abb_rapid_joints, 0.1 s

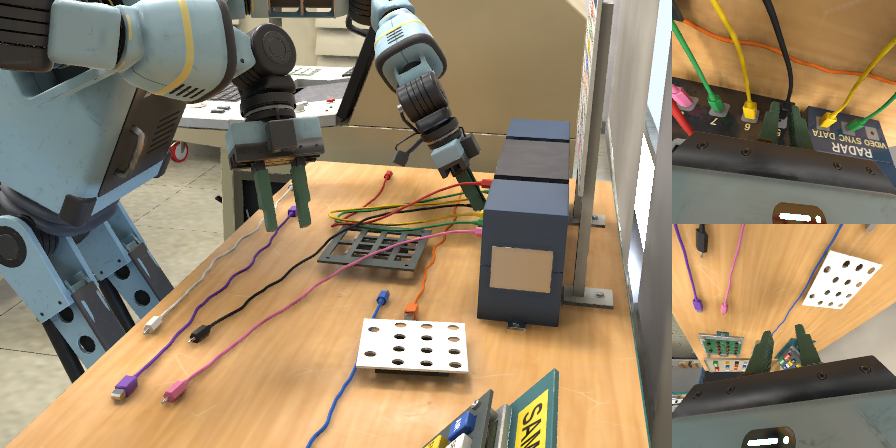R joints 140 71 -122 128 -117 89 -66, 443 -414 176, 29 -41 -87, 82 57 1, 31. L joints 119 21 -122 88 -120 52 -95, 626 120 50, 50 1 -86, -1 100 0, 15. Torso joints 424. Base. Camera 755 -1400 528, -23 92 -33, 97 25 0
T_ROB_R: MoveAbsJ [139.8,71.1,-122.4,128.3,-117.2,89.3,-66.4], vmax, fine, tool0;
T_ROB_R: g_MoveTo 31.5;
T_ROB_L: MoveAbsJ [118.8,20.8,-122.1,87.8,-120.1,51.7,-94.5], vmax, fine, tool0;
T_ROB_L: g_MoveTo 14.5;
Set_torso [423.7];
Set_base [0.0,0.0,0.0];

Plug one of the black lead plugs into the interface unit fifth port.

T_ROB_L: MoveAbsJ [118.5,20.4,-121.9,86.2,-119.3,51.2,-95.8], vmax, fine, tool0;
T_ROB_L: g_MoveTo 0.0;
